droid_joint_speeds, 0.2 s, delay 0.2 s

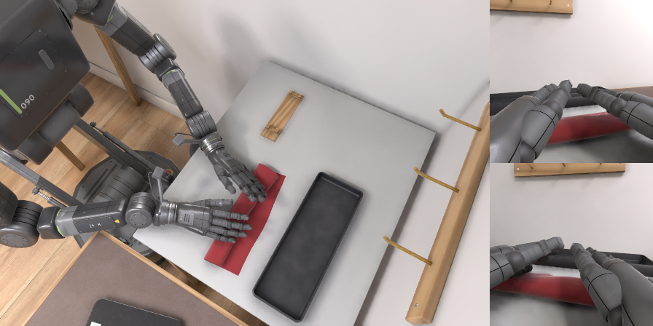R joints 12 9 -35 93 -17 -19 68, 516 30 -3, 45 63 -63, 86 -12 49, 30, tips 55 104 74, 27 144 97, 4 153 102, -18 145 98, -40 123 85. L joints 12 24 -33 97 21 -13 41, 509 52 4, 38 -68 -63, -87 -4 -49, 30, tips 55 -104 74, 27 -144 97, 4 -153 102, -18 -145 98, -38 -123 86. Torso joints 261. Base. Camera 741 -219 908, -24 38 -89, 88 48 -3

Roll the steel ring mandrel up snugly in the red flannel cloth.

[0.09, -0.01, -0.01, -0.10, 0.04, 0.03, 0.00, 0.69, 0.000, 0.000, 0.000, 0.000, 0.000, 0.000, 0.000, 0.000, 0.000, 0.000, 0.000, 0.000, 0.000, 0.000, 0.000, 0.13, -0.01, -0.05, -0.12, 0.05, 0.01, 0.01, 0.69, 0.000, 0.000, 0.000, 0.000, 0.000, 0.000, 0.000, 0.000, 0.000, 0.000, 0.000, 0.000, -0.002, 0.016, 0.015, 0.000, 0.000, 0.000, 0.00]
